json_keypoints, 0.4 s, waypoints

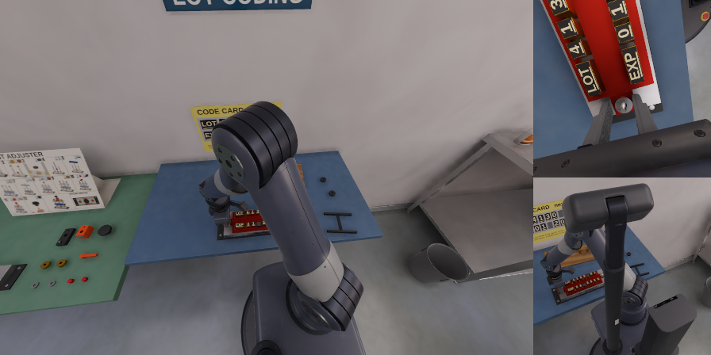R 356 267 48, 0 -2 -100, -100 0 0, 31. Base. Head -6 50. Camera 17 146 713, 63 -7 -77, -11 -99 0
{"arm": {"points": [356.2, 269.6, 168.2, 381.8, 267.1, 48.3, 330.9, 267.1, 48.2]}, "base": [0.0, 0.0, 0.000], "head": [-0.109, 0.879]}

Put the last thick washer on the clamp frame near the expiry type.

{"arm": {"points": [355.0, 269.2, 177.9, 380.8, 266.0, 58.0, 329.3, 265.9, 57.9]}}
